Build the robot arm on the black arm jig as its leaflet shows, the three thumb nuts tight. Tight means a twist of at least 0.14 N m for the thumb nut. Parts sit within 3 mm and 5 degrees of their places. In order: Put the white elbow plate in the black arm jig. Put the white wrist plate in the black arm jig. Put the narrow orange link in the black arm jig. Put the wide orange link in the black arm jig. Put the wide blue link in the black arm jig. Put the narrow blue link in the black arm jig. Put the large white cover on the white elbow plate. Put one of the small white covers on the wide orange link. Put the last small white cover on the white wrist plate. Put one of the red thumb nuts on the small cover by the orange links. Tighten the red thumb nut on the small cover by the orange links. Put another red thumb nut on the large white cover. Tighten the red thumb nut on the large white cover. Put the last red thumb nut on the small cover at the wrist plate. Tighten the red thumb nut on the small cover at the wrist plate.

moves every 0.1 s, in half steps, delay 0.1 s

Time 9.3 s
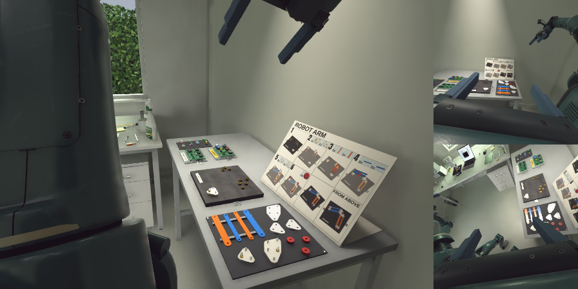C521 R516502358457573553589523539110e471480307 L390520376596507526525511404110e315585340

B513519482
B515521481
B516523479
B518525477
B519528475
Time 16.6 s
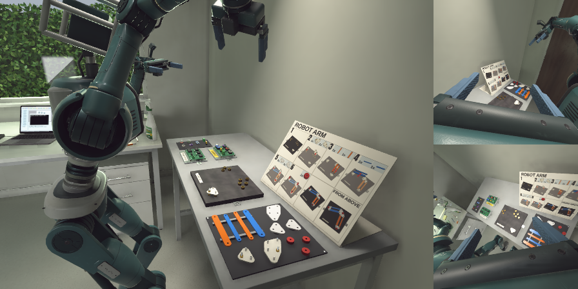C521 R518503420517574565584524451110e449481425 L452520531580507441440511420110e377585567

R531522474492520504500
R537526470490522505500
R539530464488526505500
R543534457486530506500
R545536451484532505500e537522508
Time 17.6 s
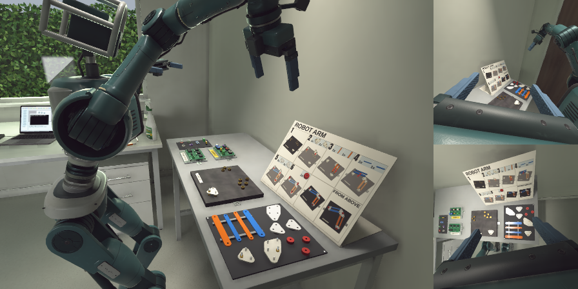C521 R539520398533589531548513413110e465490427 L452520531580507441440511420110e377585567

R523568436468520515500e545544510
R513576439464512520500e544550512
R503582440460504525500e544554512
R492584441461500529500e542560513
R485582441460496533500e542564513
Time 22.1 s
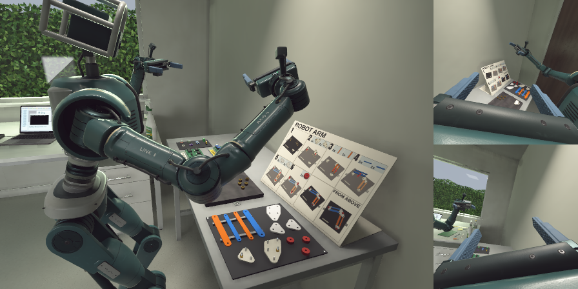C521 R538515449480480596590457510110e495563359 L452519531580507441440511420110e377585567

R541632471453520508500e477478453
R537630457457518509500e475476454
R532628445460518512500e472480455
R527622435462520513500e472482457
R523618428463518511500e472484462
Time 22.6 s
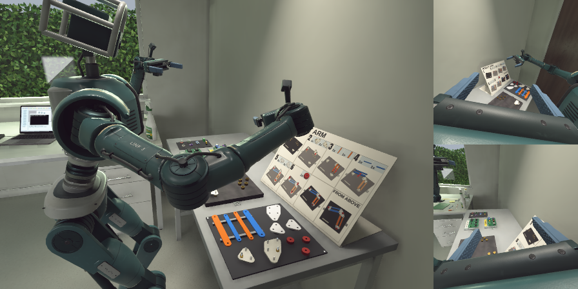C521 R547546443495515599594468510110e489558347 L452519531580507441440511420110e377585567

R516612423467516512500e472482464
R511606420469516513500e469486465
R505600418471516512500e469490467
R500594416473516512500e470488469
R495586418475514513500e474490475
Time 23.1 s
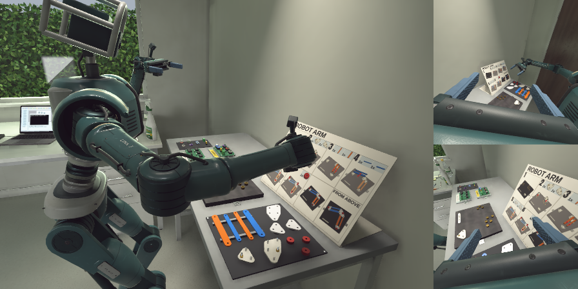C521 R552578421508547588598481501110e481554337 L452519531580507441440511420110e377585567

R490578419477514512500e473492474
R485576422480512510500e476494477
R484566426482512511500e477496480
R484558434482510511500e478494483
R482554438484510510500e480492483
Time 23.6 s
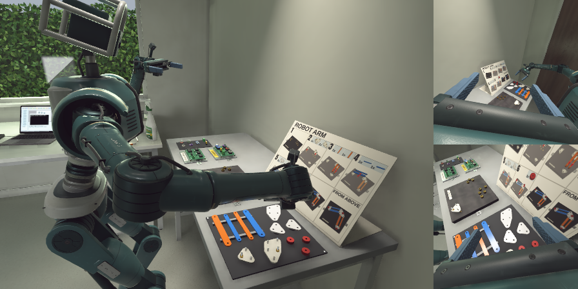C521 R550599400512564576599491492110e474552331 L452519531580507441440511420110e377585567

R482546446487508508500
R482538450489508507500
R482536457491506508500
R484530463492506506500
R486524470492504506500
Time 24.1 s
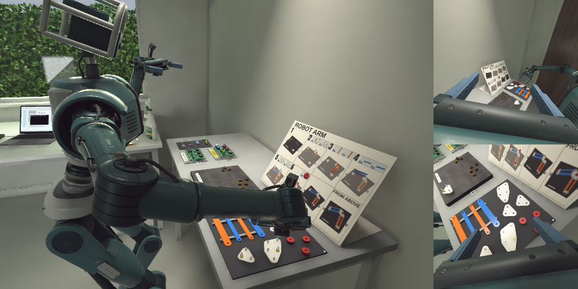C521 R545611386512573567599497484110e469551327 L452519531580507441440511420110e377585567

R488518477
R492512485497502503500
R496506492
R499502497
hold
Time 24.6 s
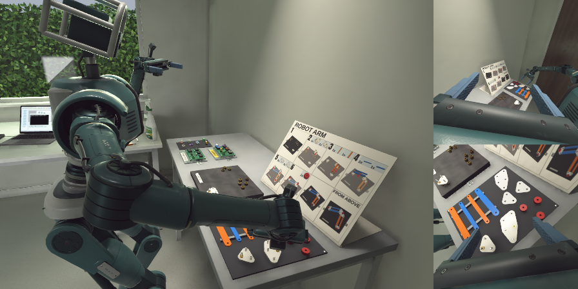C521 R543615381512576564598500482110e467551326 L452520531580507441440511420110e377585567

hold
hold
E493509
E472533
E444565
E419593
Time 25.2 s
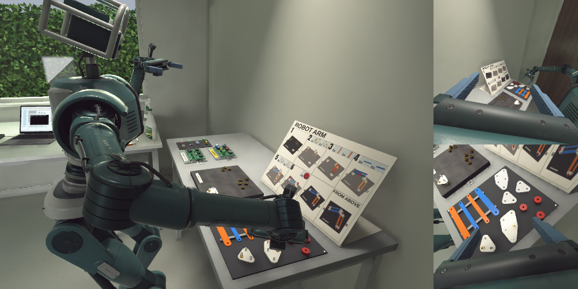C521 R543616381512576564598500482110e467551326 L452520531580507441440511420110e377585567

E410604
E420593
E446563
hold
hold
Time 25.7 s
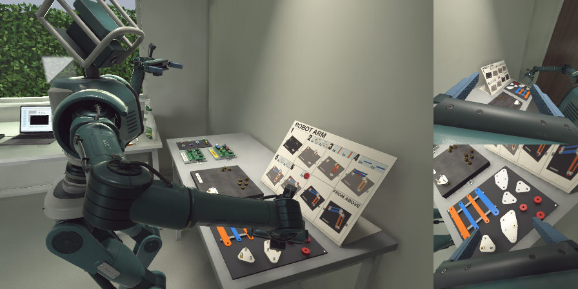C521 R543616381512576564598500482110e467551326 L452520531580507441440511420110e377585567

hold
hold
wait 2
R503506506500500500460
R504512512500500500460
R505518515500500500460
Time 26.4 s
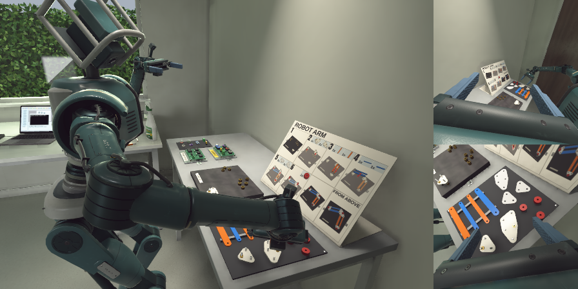C521 R543616381512576564598500482110e467552326 L452520531580507441440511420110e377585567

R505518515502500498464
R506518515e509498507
R506516513
R506518513
R504524512
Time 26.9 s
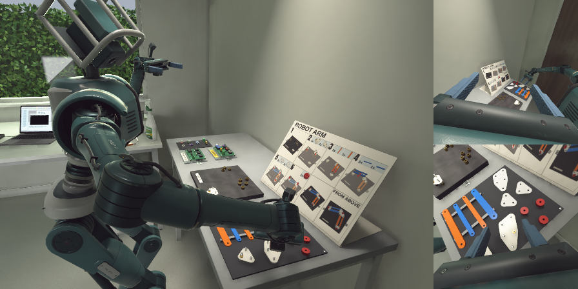C521 R544620385512575565598499482068e471552328 L452519531580507441440511420110e377585567

R501528508
R500532502
R500530498
R500524500
R500512500
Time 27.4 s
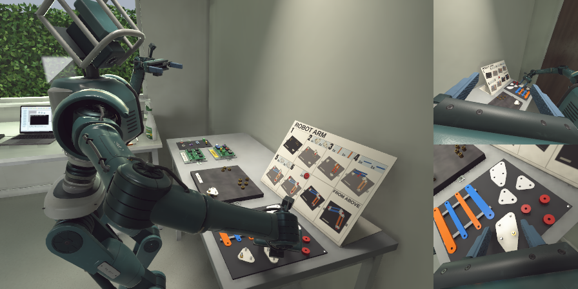C521 R545628387512575565598499482063e473555330 L452520531580507441440511420110e377585567

hold
hold
R500500500500500498460
R500500500500500500460
R500500500500500500460
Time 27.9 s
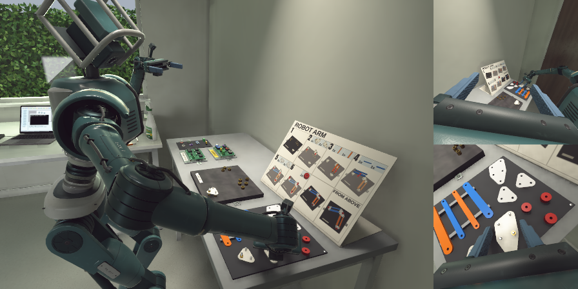C521 R545629387513575565598499482054e473555330 L452520531580507441440511420110e377585567

R500500500500500500460
R500500500500500500490
R500500500500500500490
R500500500500500500490
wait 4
R500484500
R501466504
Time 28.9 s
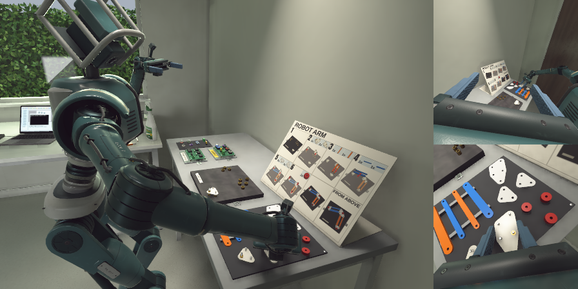C521 R545629387513575565598499482046e473555330 L452520531580507441440511420110e377585567

R497446521
R493438542
R490440564
R487450585
R484468602
